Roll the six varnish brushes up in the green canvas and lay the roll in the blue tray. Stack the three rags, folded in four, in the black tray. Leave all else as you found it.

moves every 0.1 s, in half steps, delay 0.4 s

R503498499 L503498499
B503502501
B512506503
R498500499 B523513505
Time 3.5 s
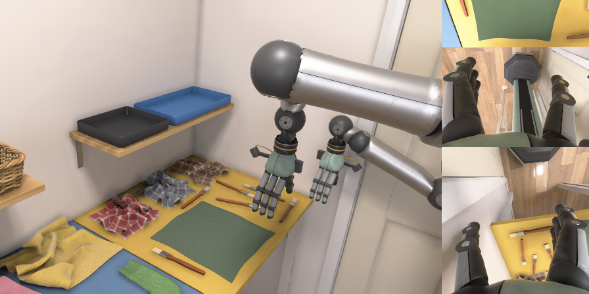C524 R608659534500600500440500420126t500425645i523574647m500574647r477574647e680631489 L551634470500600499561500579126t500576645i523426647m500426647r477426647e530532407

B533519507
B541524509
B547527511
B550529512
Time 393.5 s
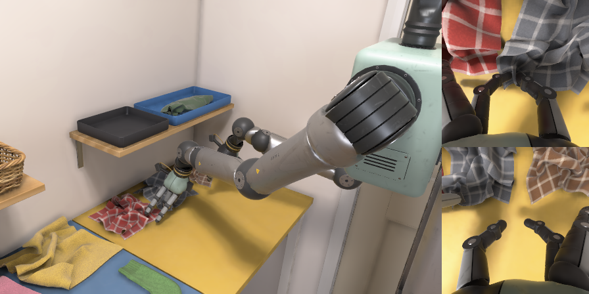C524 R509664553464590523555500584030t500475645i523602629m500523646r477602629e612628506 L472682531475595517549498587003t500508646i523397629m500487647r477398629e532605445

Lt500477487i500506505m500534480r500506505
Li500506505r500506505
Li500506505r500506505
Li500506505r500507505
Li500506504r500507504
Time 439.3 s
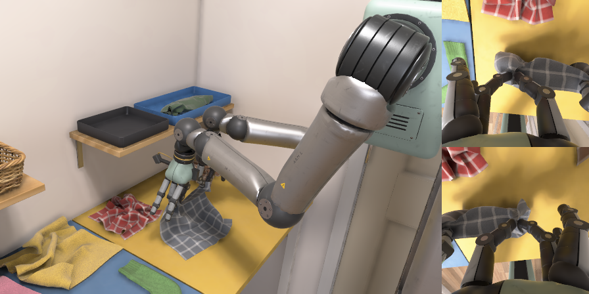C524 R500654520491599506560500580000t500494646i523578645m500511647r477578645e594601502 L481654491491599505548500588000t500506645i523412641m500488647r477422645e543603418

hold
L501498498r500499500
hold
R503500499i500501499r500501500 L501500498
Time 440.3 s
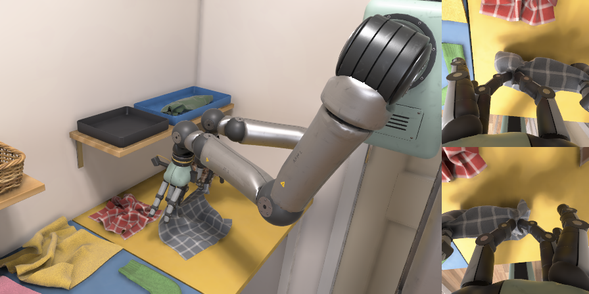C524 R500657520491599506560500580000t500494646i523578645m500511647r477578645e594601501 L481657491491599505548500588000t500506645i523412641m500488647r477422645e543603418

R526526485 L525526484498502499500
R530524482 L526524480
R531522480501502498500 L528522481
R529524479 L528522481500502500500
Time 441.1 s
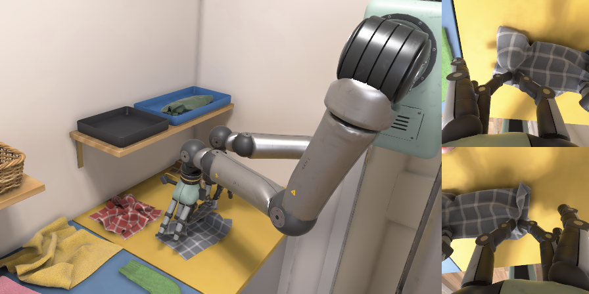C524 R509669514494600505562500579000t500494646i523578645m500511647r477578645e601605498 L490669485493600504550500587000t500506645i523412641m500488647r477422645e550606413

R524520485499502497500 L522520484498502499500
R523520487 L521518486
R521520486 L521520486
R517516489 L515516488
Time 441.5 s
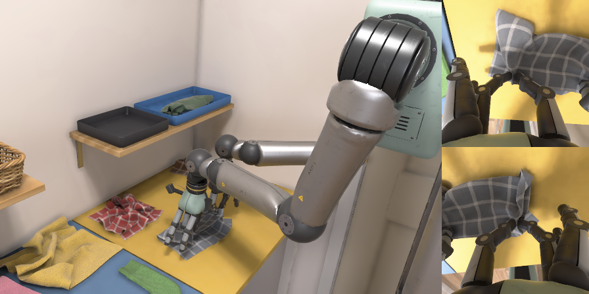C524 R514674511494600504562500578000t500494646i523578645m500511647r477578645e605606496 L494674482495600504550500586000t500506645i523412641m500488647r477422645e553607411

R511508492500502500500 L511508492500502500500
R507504495 L506504497
hold
R503500499 L501500498
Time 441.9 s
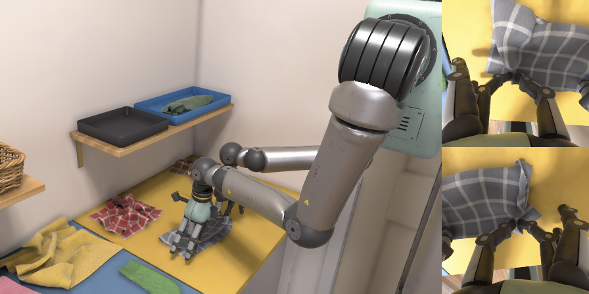C524 R518679508495600504563500578000t500494646i523578645m500511647r477578645e609607494 L499679479495600503551500586000t500506645i523412641m500488647r477422645e557608407

L501498498
hold
hold
hold
hold
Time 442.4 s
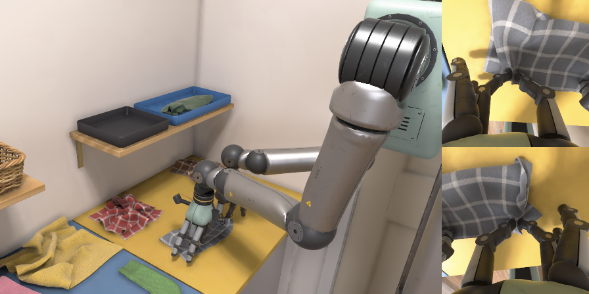C524 R519679507496600504564500577000t500494646i523578645m500511647r477578645e609608494 L499679479495600503552500585000t500506645i523412641m500488647r477422645e557609407

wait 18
R503502499500498500500 L503502499
R504504500498496499500 L503506499498502499500
R504510502498496499500 L503510499499506497500
R504512502499494497500 L503512499499506497500
R504510502499494497500 L503510499498506499500
R504508502500496500500 L501506498
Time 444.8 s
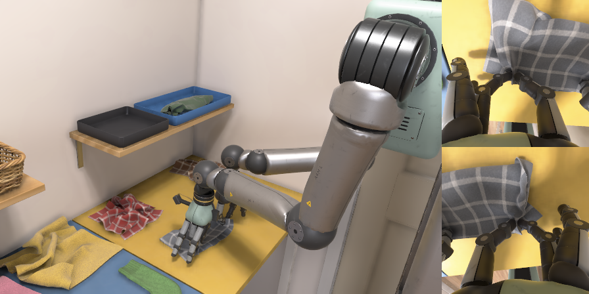C524 R519680507496600503562500578000t500494646i523578645m500511647r477578645e609608493 L500680479496600502552500585000t500506645i523412641m500488647r477422645e557608407

Rt500514494m500481492 L502506496500502500500t500487493m500521490
Rt500515493m500478490 Lt500484492m500524488
Rt500517491m500475488 Lt500483491m500527486
Rt500519489m500472485 Lt500481490m500530484
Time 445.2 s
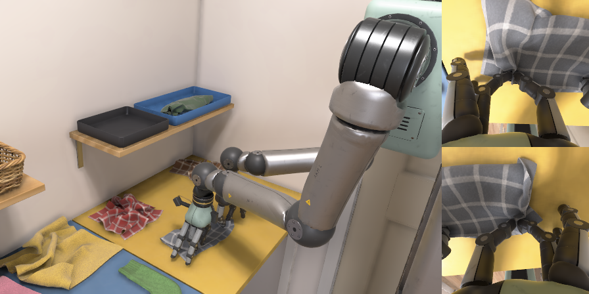C524 R520682507497600502559500580000t500494646i523578645m500511647r477578645e609607493 L500682479497600502556500583000t500506645i523412641m500488647r477422645e557608408

Rt500521488m500469483 Lt500479488m500532481
Rt500523487m500467481 Lt500478487m500534480
Rt500518490i500503499m500472485r500503499 Lt500483490i500497498m500529484r500497498
R505504503t500500496i500513493m500491494r500513493 L502504496t500500497i500492494m500510494r500487493
R507504504t500482499i500517490m500511499r500514492 L500504496t500518500m500490499r500486492
R506504506t500477500i500518489m500518500r500516490 L499504493t500523500i500488490m500483500r500482489
R506500506t500476500i500515489m500522501r500514490 L498502492t500525500i500489491m500480500r500486490
R507498504t500478500r500511491 L499500493t500523500i500490491m500484501r500489491
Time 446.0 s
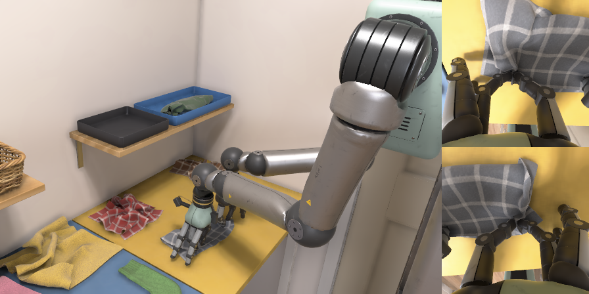C524 R520682507497600502559500581000t500494646i523579644m500511647r477580644e609607493 L500682479497600502556500583000t500506645i523411640m500488647r477421645e557608408

R507500504t500483499m500505500 L499500493t500517499m500488500
R504500505t500488499 L498500495t500512500i500496496m500492501r500496496
R504500505t500498500m500496500 L497500494t500502500m500501500r500497497
R504498505t500514499i500501499m500484496r500498502 L497500494t500486498i500498498m500517496r500499499
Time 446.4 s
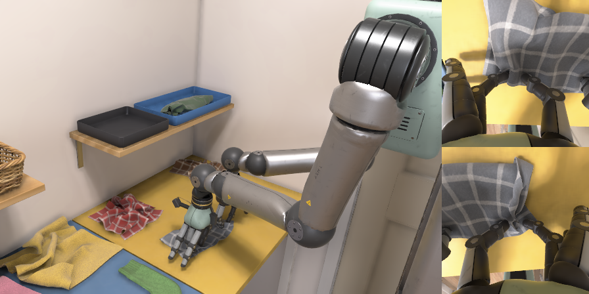C524 R520683509497600502559500580029t500478644i523599633m500524646r477596635e609607493 L499682478497600502556500583027t500522644i523404635m500478646r477403634e557608408

R504498505t500524496i500498501m500474491r500496504 L498500492t500476495i500501501m500529491r500502502
R505500503t500525494i500495504m500473489r500494505 L497500494t500475494i500504503m500530489r500505504
R507500504t500519495i500495504m500482493r500494505 L497498494t500481495i500505504m500520493r500505504
R506498506t500490503i500505496m500521507r500504497 L498498495t500491499i500506504m500505500r500506504
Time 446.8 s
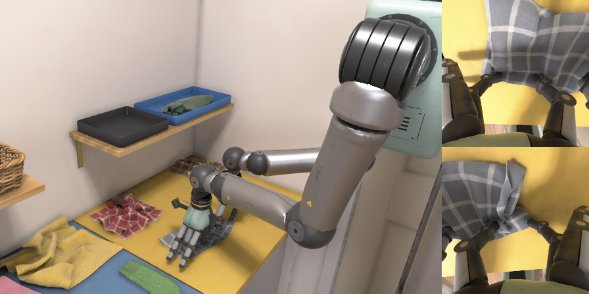C524 R522683510497600502559500581046t500463644i523599633m500527646r477602629e610608494 L498682477497600502556500583049t500537644i523402633m500471646r477401633e557608407

Rt500484505 L498498495t500496501i500506504m500497504r500505503
R504498502i500506495m500524508 L498498495t500499502m500495505
Rt500487503i500504497 Lt500501502i500505503m500495504r500505503
Rt500490502i500504497 Lt500501502i500503502m500495503r500505503
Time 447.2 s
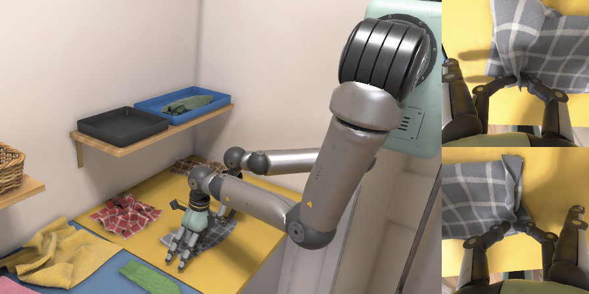C524 R523683511497600502559500581000t500486640i523592638m500501637r477596634e611608494 L497683475497600502556500583001t500516640i523406637m500497638r477406637e557609407

R501502498t500491502 Li500501500m500496502r500503502
Ri500504496 Lt500501501i500498498m500497502r500499499
Ri500504497 Li500496497m500497502r500495497
Li500494496r500493495
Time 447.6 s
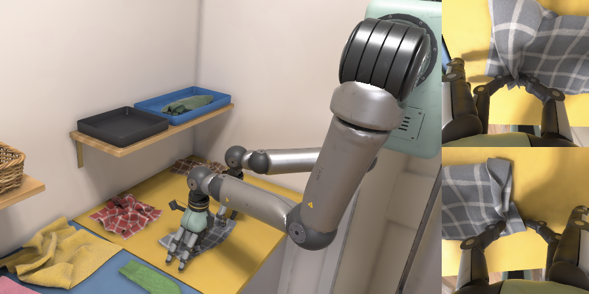C524 R523682512497600502559500580037t500472644i523597634m500527646r477603629e611608494 L497683475497600502556500583006t500515643i523413641m500492643r477412640e557609407

Rt500496501 Lt500501501i500493496r500493495
Rt500497501 Li500494496m500498501r500494495
Rt500498501 Lt500501501i500495496r500494496
R502502496 Li500495496r500495497
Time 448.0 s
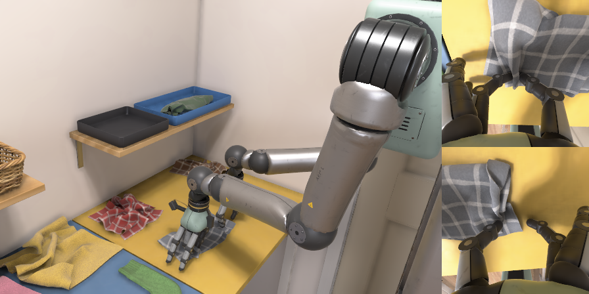C524 R523682512497600502559500580041t500468645i523601631m500527646r477603629e611608494 L497683475497600502556500583009t500516643i523412640m500489645r477413641e557609407

R502498496 L500496500
R501496498t500499501 L500494500r500499499
R501494498 L501492498i500496497r500498498
R501492498t500501500 L504492497
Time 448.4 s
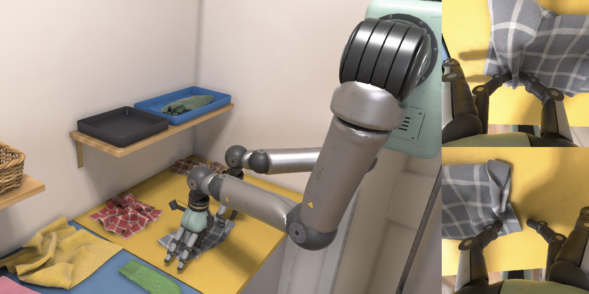C524 R523682512497600502559500580042t500468645i523602629m500527646r477603629e611608494 L497682475497600502556500583011t500516644i523406636m500488646r477405635e557609407

R503490499t500502499 L504490497t500503500i500497497m500495500r500496497
R504488500t500503499 L502486496502500501500t500506500m500492500r500497498
R506484501501500503500 L500484496t500510500i500496496m500489500r500496496
R507482504 L501484494501500503500t500511500m500489500r500496497
